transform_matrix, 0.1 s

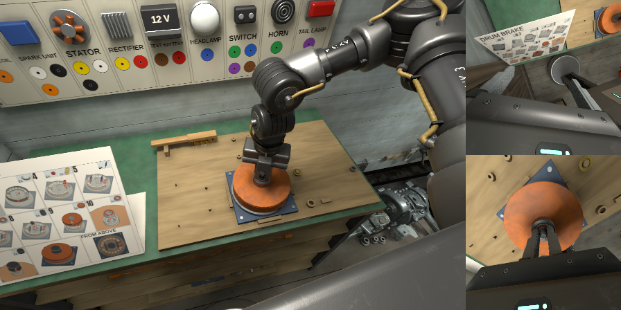R 437 -214 110, 1 0 -100, -51 -86 0, 17. L 368 344 496, 17 -15 -97, -55 -83 4, 110. Base. Head -18 50. Camera 118 -22 632, 61 -20 -77, -31 -95 0
right matrix: 0.858 -0.513 0.007 0.437 -0.513 -0.858 -0.004 -0.214 0.008 0.000 -1.000 0.110; gripper: 0.017
left matrix: 0.819 -0.549 0.167 0.368 -0.528 -0.835 -0.154 0.344 0.224 0.038 -0.974 0.496; gripper: 0.110
base: 0.000 0.000 0.000
head: -0.317 0.879

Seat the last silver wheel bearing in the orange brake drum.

right matrix: 0.858 -0.513 0.003 0.437 -0.513 -0.858 0.002 -0.215 0.002 -0.003 -1.000 0.114
left matrix: 0.820 -0.549 0.163 0.372 -0.529 -0.835 -0.153 0.342 0.220 0.039 -0.975 0.496
